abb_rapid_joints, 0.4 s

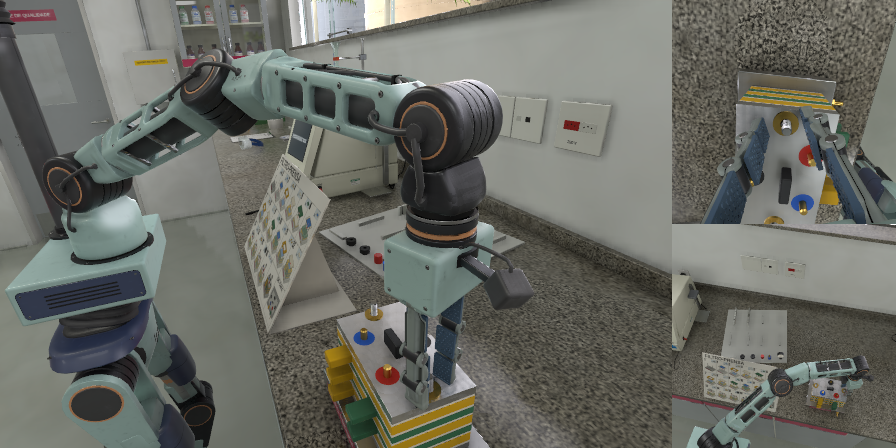R joints 34 64 -48 46 42 83 1, 449 -518 163, 0 1 -100, -93 -38 0, 38. Torso joints 450. Base. Camera 268 -787 498, 27 87 -41, 95 -32 -7
MoveAbsJ [34.0,63.8,-48.2,46.4,42.5,83.0,0.9], vmax, fine, tool0;
g_MoveTo 38.4;
Set_torso [449.7];
Set_base [0.0,0.0,0.0];

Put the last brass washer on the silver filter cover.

MoveAbsJ [34.4,62.7,-48.2,44.8,41.6,85.4,1.2], vmax, fine, tool0;
